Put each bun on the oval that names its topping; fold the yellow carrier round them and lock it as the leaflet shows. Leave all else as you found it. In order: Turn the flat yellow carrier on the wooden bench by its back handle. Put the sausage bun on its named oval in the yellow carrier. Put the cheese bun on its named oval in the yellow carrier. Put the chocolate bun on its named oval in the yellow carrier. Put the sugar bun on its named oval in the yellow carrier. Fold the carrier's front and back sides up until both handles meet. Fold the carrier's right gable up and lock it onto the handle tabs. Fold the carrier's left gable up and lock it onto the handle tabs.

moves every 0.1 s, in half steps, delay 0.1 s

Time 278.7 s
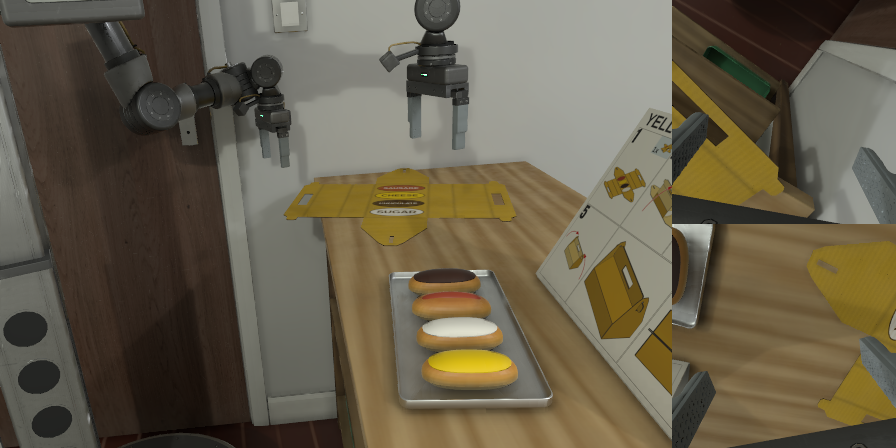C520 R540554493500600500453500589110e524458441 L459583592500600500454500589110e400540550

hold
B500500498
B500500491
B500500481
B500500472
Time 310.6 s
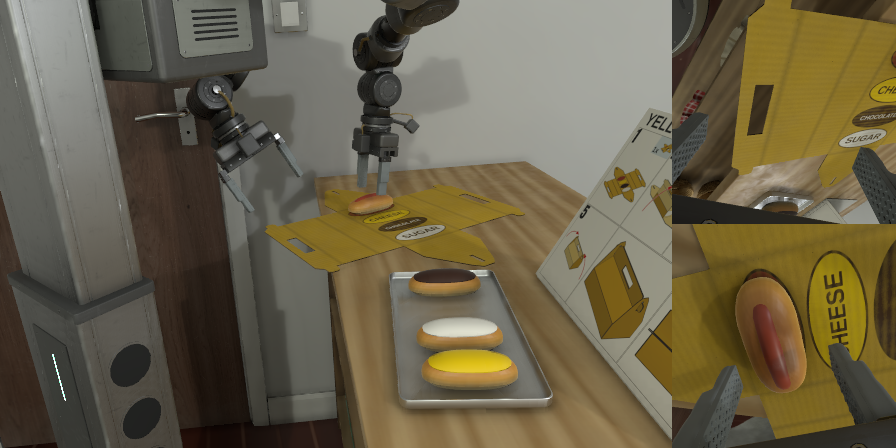C520 R515588544489599493550500413066e541488499 L466579514551586490578459547110e438497584

R530470388498512501500e591480413
R536486382499514503500e584486408
R539492383499514503500
R542492384498514501500
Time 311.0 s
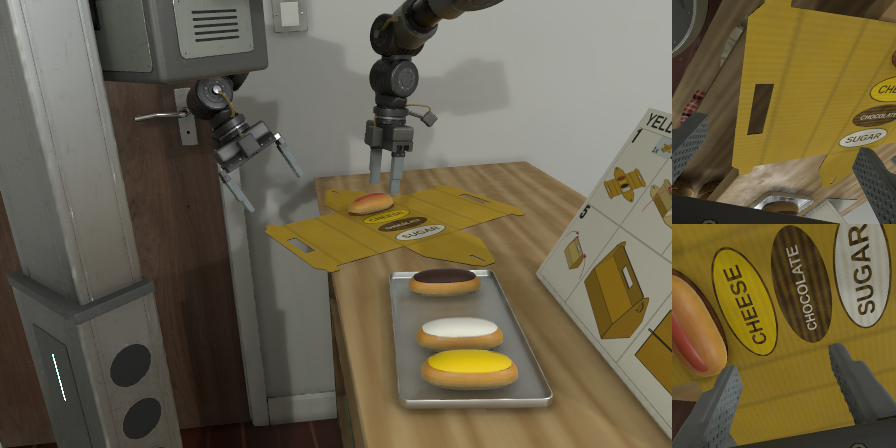C520 R522583522487599495542500409066e558485481 L467579513551586490578459547110e438497584

R542492384498514501500
R543494383500514500500
R543496383500514500500
R542498384500514500500
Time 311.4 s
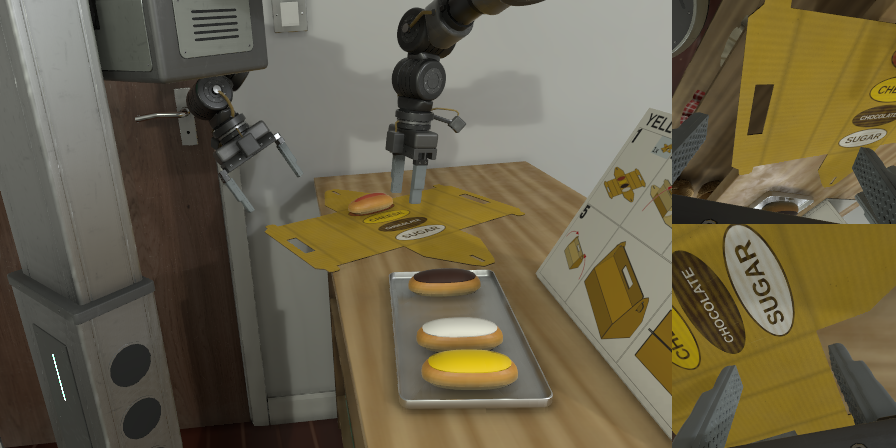C520 R530582500487599496533500406066e570484459 L467579513551586490578459547110e438497584

R540498385498514501500
R537498384498514501500e525488379
R534498383498512501500e517486379
R529498381500512500500e508488374
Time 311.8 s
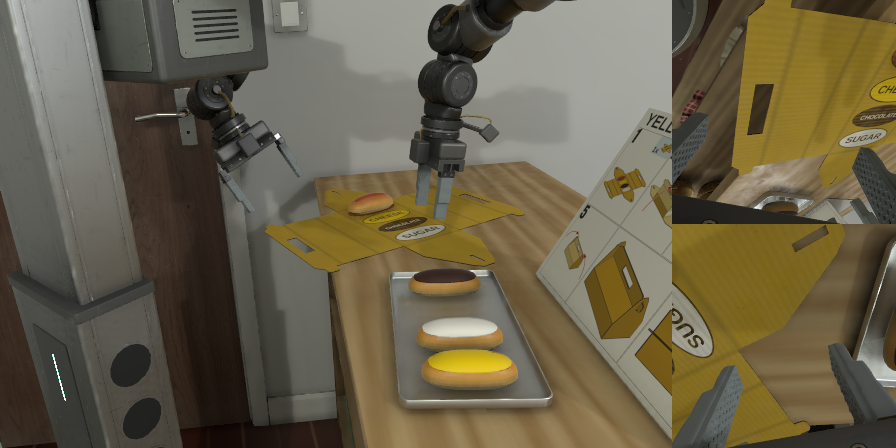C520 R537582478486599497524500403066e575482436 L467579513551586490578459547110e438497584

R525500379500514500500
R517500380500514500500
R512500378500514500500
R506500379497512499500
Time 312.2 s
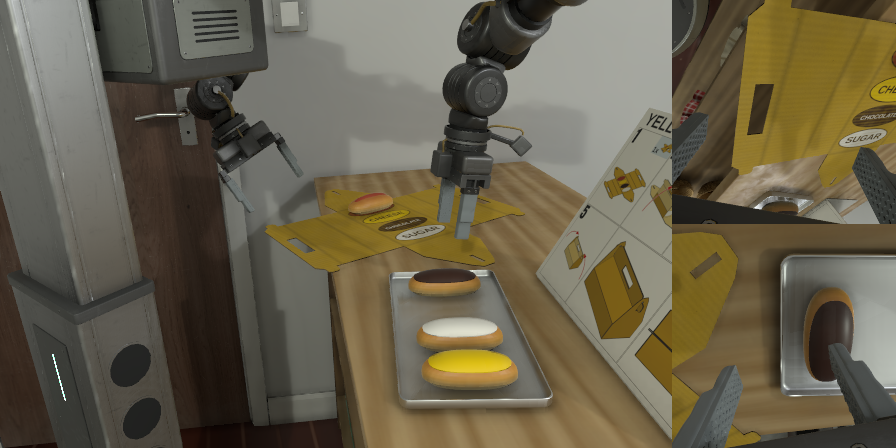C520 R542581454486599498515501401066e574480409 L467579513551586490578459547110e439497584

R500500377497514499500
R497500379500512500500
R494500378500512500500
R492500377500512500500
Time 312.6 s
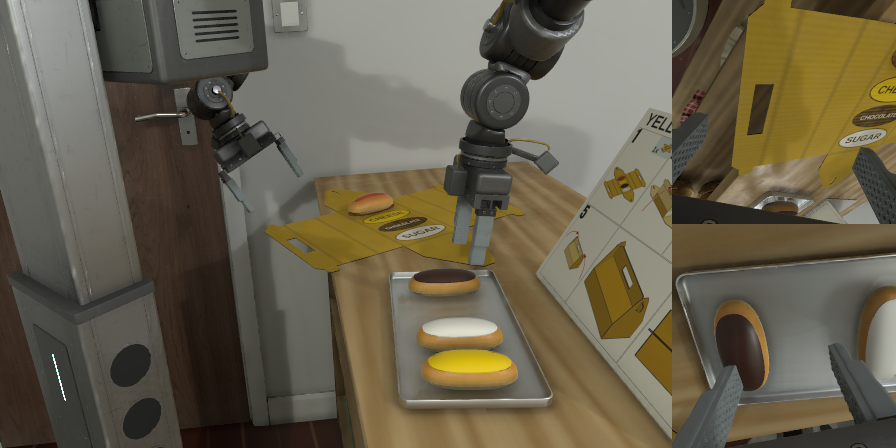C520 R541582430486599499507500400066e564478383 L467579513551586490578459547110e439497584

R492498379500514500500
R492498377500514500500
R493500381500512500500e407470401
R494500392500510500500e412474414
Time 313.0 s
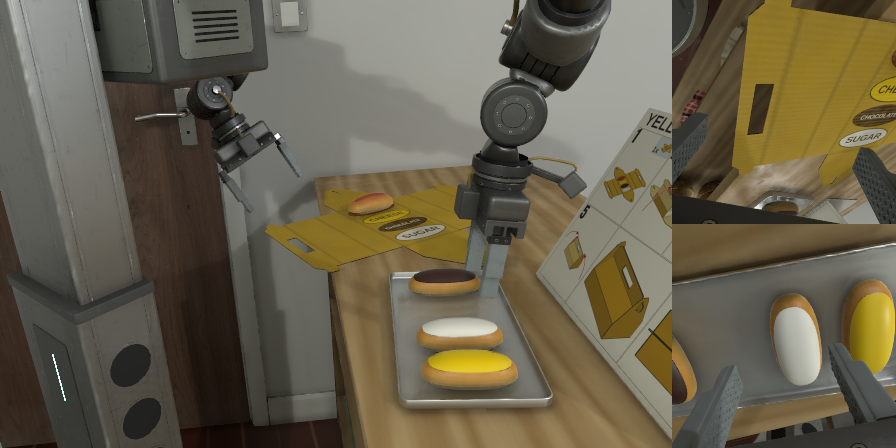C520 R540581407486599500498500400066e548472360 L467579513551586490578459547110e439497584

R496500409500510500500e425480432
R497500430e446484457
R500500449498506501500e462488472
R500500473
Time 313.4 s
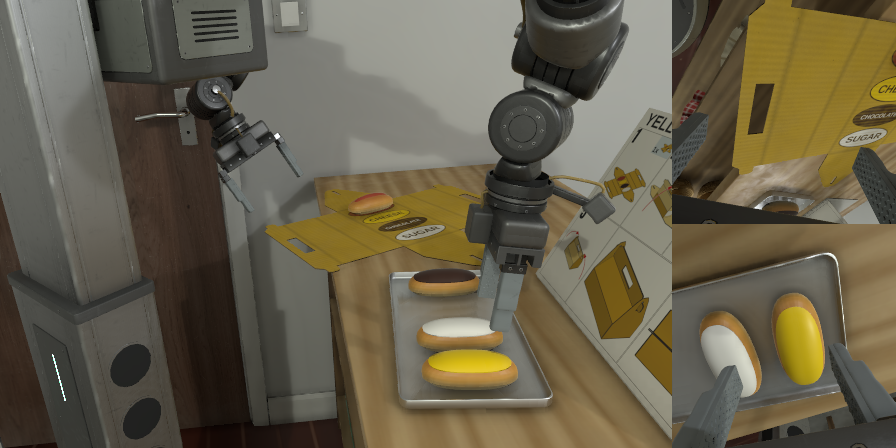C520 R539581392486599501493500400066e536468350 L466579513551586490578459547110e439497584

hold
hold
hold
hold
R496512500
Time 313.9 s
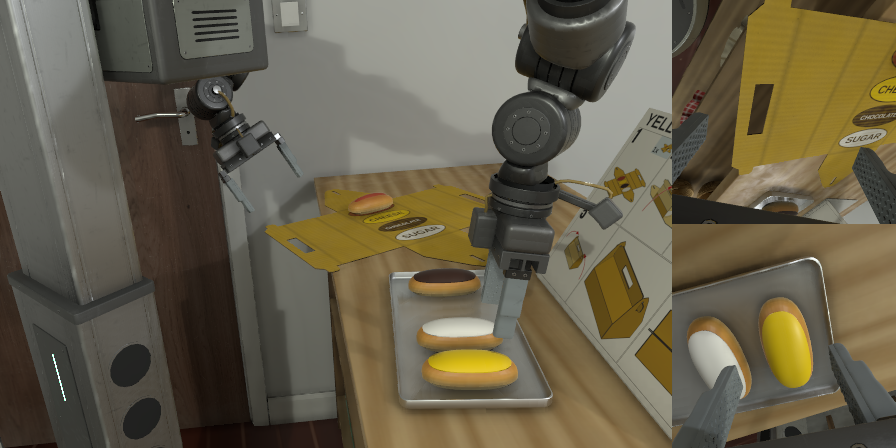C520 R540581391486599501492500400066e535468350 L467579513551586490578459547110e438497584

R493526499
R491536500
R489542501501500497500e535504527
R483552502e551506542
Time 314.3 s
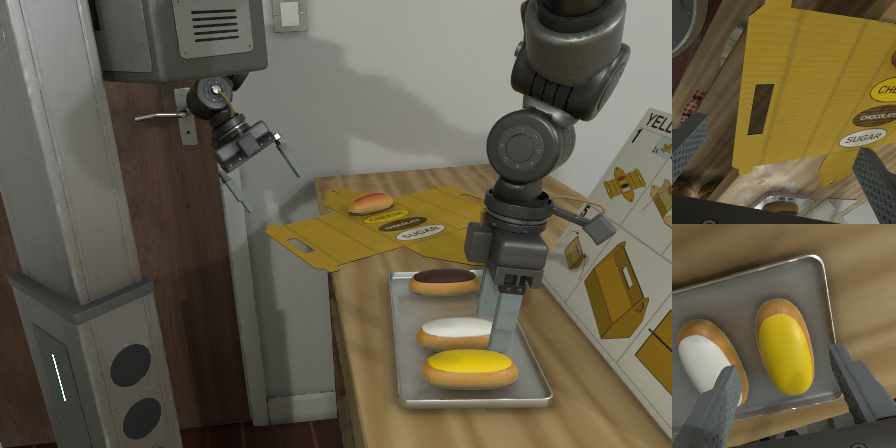C520 R538588391486599501492500400066e540469353 L467579513551586490578459547110e438497584

R476560501e561514553
R474558502500500500500e557524553
R479548502e544526545
R486528503
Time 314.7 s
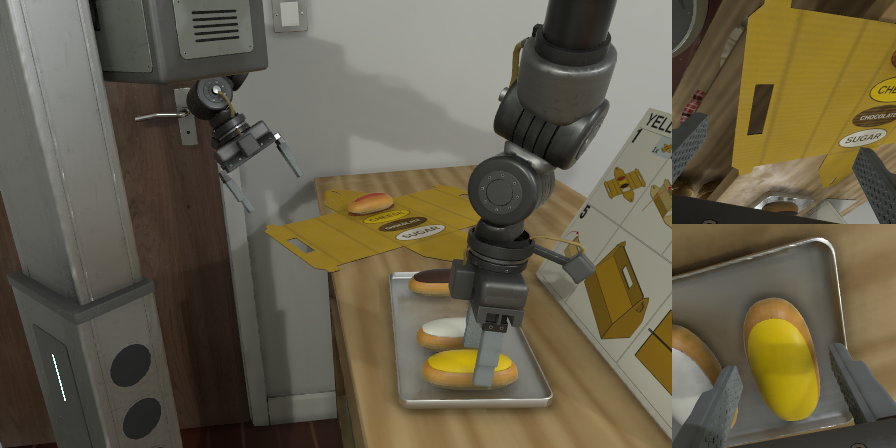C520 R534599391486599501492500400066e550473363 L467579513551586490578459547110e438497584

hold
R497500499
R499498498500500500474
R500500500
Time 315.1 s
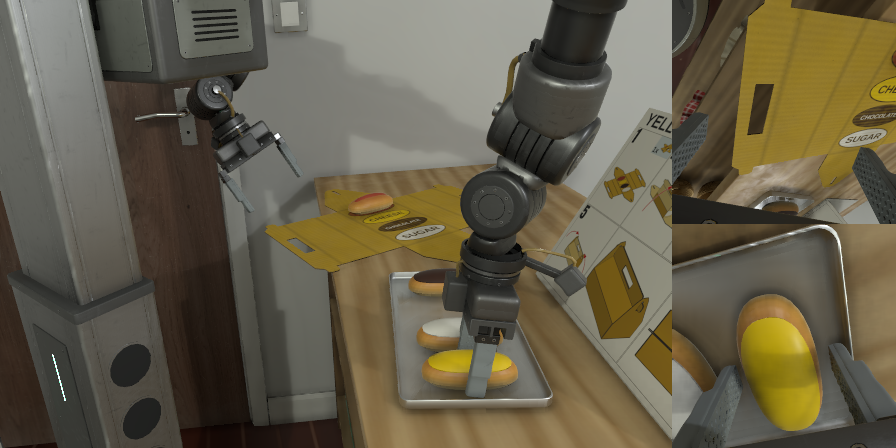C520 R533600391487599501492500400066e551474364 L467579513551586490578459547110e438497584

hold
hold
R500498500500500500497
hold
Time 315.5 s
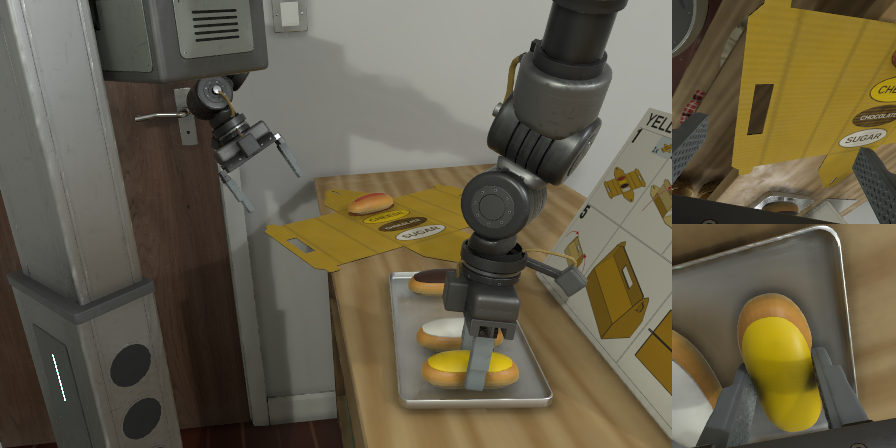C520 R533600391486599501492500400038e552474364 L467579513551586490578459547110e438497584

hold
hold
R498470501
R499438507e466458463 Le501500502
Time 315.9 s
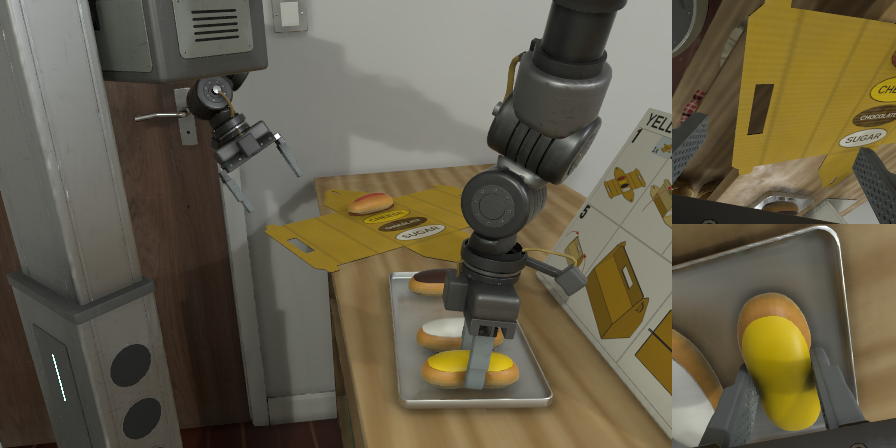C520 R533599391486599501492500400038e550473363 L467579513551586490578459547110e438497584

R497420535
R495426567500498500500
R500454600500492500500
R509480615500486500503
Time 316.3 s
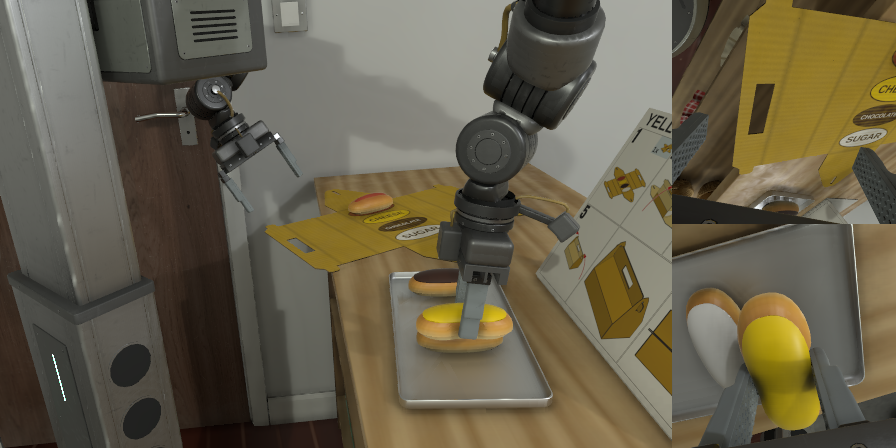C520 R532585402487599501494500400038e548469360 L466579513551586490578459547110e439497584

R517498623500482500500
R523500620498482501500
R523500620498484501497
R523498620500484500500
